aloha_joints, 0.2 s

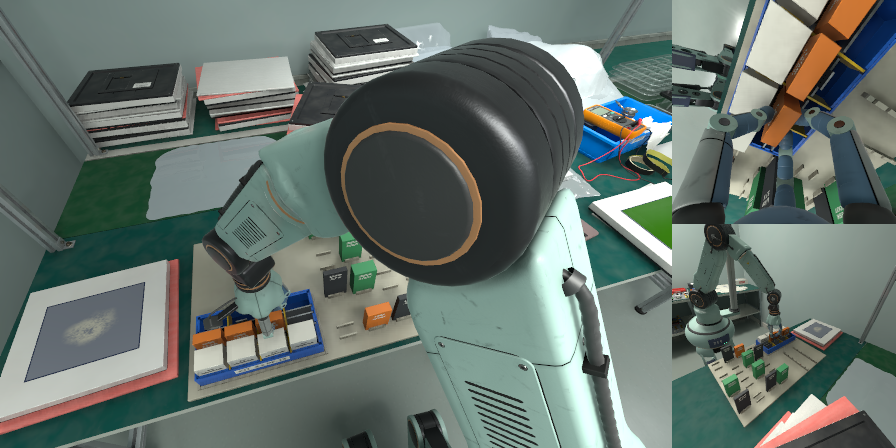R joints -34 21 112 -9 39 41, 344 254 839, -2 0 -100, 100 -1 -2, 22, tips 0 -21 147, 14 11 146, -15 11 145. Torso joints 191. Base. Camera 52 190 1437, 63 -17 -75, -26 -96 0
[-0.602, 0.375, 1.954, -0.152, 0.684, 0.724, 0.16, 0.000, -0.021, 0.147, 0.014, 0.011, 0.146, -0.015, 0.011, 0.145, 0.191, 0.000, 0.000, 0.000]

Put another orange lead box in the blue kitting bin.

[-0.602, 0.375, 1.955, -0.153, 0.682, 0.725, 0.19, 0.000, -0.025, 0.147, 0.017, 0.012, 0.146, -0.018, 0.012, 0.145, 0.191, 0.000, 0.000, 0.000]
